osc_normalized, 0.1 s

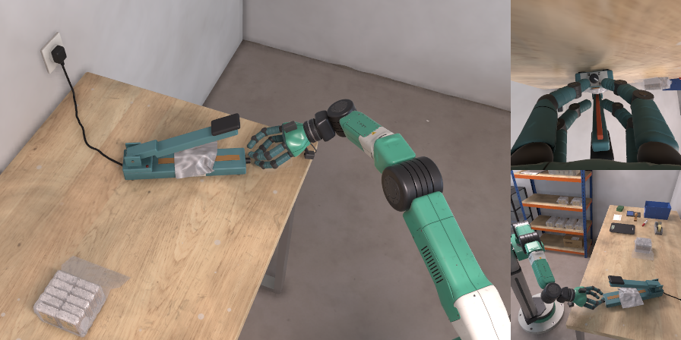R 234 -731 49, 84 -27 -46, 34 94 7, 16, tips 19 -16 147, 18 16 147, -18 15 147, -18 -15 146. Camera 648 129 1214, -27 -55 -79, -91 41 2

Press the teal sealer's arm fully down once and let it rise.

[-0.004, 0.035, 0.139, 0.032, 0.034, -0.034, 0.89, 0.003, 0.015, 0.003, 0.000, -0.011, 0.000, 0.000, -0.012, 0.000, 0.000, 0.012, 0.000]
